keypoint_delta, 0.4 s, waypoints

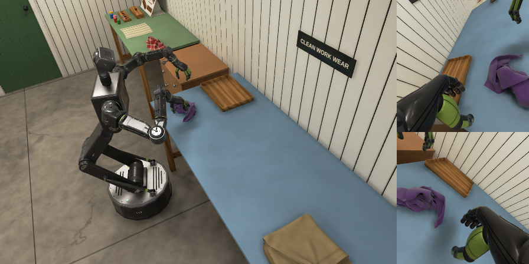R -247 1257 1628, 0 100 1, 89 -1 46, 57, tips 15 10 124, 21 83 125, 4 83 125, -13 84 122, -28 85 109. L -232 1238 1990, 0 100 1, -92 0 39, 57, tips 15 -11 124, 21 -83 125, 4 -83 125, -13 -83 122, -28 -85 109. Base. Camera 1419, -6 67 74, 100 9 0

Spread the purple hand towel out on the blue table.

R508539535485499533511500465t500500500i500500500m500501500r500500500l500500500 L500500500496500502504500498t500500500i500500500m500500500r500500500l500500500 B500500500
